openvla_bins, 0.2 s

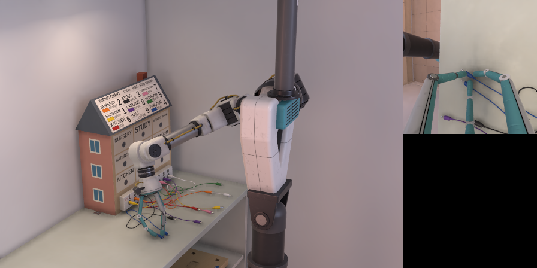R -147 347 2027, 21 98 5, -54 7 84, 19, tips 0 -16 200, 14 8 199, -13 8 200. Base. Camera 1011, -1 -94 -33

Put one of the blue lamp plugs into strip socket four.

129 130 127 128 128 128 28 128 128 128 128 128 128 128 128 128 128 128 128
